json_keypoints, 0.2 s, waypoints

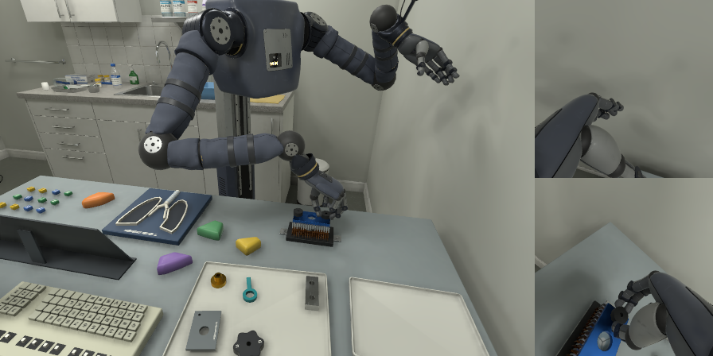R 428 -152 85, 0 0 -100, 81 58 0, 18, tips 14 30 124, 24 64 125, 6 63 125, -10 41 57, -21 40 52. L 531 182 420, 60 -45 -66, -50 -86 13, 96, tips 15 12 123, 21 -106 124, 4 -106 125, -13 -107 122, -28 -104 102. Base. Camera 758 -741 535, -60 65 -46, 73 68 0
{"right": {"points": [428.7, -152.2, 205.3, 412.8, -163.0, 85.3, 443.9, -140.6, 85.3], "thumb": [14.5, 30.0, 124.0], "index": [24.4, 63.6, 125.4], "middle": [5.8, 62.9, 124.7], "ring": [-9.6, 41.0, 56.9], "little": [-21.3, 40.4, 51.6]}, "left": {"points": [459.1, 236.0, 499.8, 501.7, 132.3, 427.7, 559.7, 231.7, 412.5], "thumb": [15.0, 12.0, 123.1], "index": [21.1, -105.6, 124.2], "middle": [4.0, -106.2, 125.3], "ring": [-12.6, -106.9, 121.5], "little": [-28.2, -104.4, 102.2]}, "base": [0.0, 0.0, 0.000]}

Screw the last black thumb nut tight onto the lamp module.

{"right": {"points": [428.9, -152.6, 205.1, 417.1, -153.9, 85.1, 440.4, -150.1, 85.1], "thumb": [17.8, 43.0, 120.1], "index": [22.5, 55.4, 123.3], "middle": [5.6, 57.2, 122.8], "ring": [-10.4, 41.7, 56.2], "little": [-21.1, 41.0, 51.0]}, "left": {"points": [459.4, 236.6, 499.8, 502.1, 133.0, 427.6, 560.0, 232.3, 412.5]}}
